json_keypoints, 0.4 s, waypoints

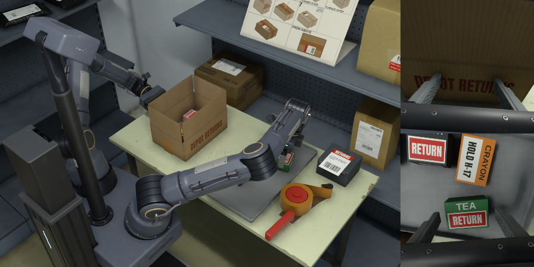R 576 -351 51, -3 10 -99, 97 25 0, 94. L 487 164 77, 1 -97 -25, -100 -1 -1, 90. Base. Camera -490 -941 1218, 54 52 -66, 66 -75 -5
{"right": {"points": [579.4, -363.0, 170.2, 521.1, -365.4, 50.9, 631.2, -336.8, 50.8]}, "left": {"points": [485.8, 280.7, 106.7, 431.5, 164.0, 77.0, 541.9, 164.8, 77.6]}, "base": [0.0, 0.0, 0.000]}

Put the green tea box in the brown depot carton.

{"right": {"points": [579.0, -363.3, 155.9, 520.9, -365.7, 36.6, 631.0, -337.2, 36.6]}, "left": {"points": [485.5, 280.5, 106.4, 431.6, 163.7, 76.3, 542.0, 164.5, 78.4]}, "base": [-0.1, 0.1, 0.000]}
